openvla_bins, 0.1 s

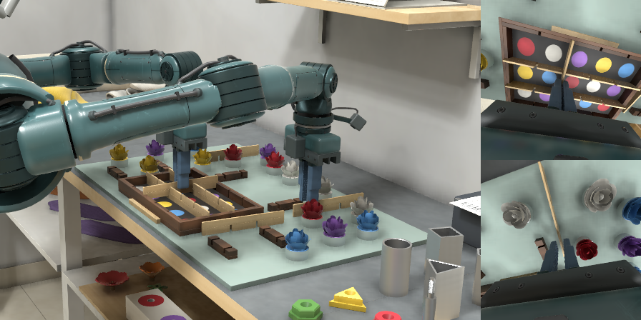R 122 64 1430, -3 96 29, 48 26 -84, 13. L -109 39 1480, -2 96 29, 51 26 -82, 2. Base. Camera 514, 2 -96 -29

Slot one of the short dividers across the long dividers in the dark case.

128 130 129 128 128 128 29 128 129 128 128 128 128 0 128 128 128
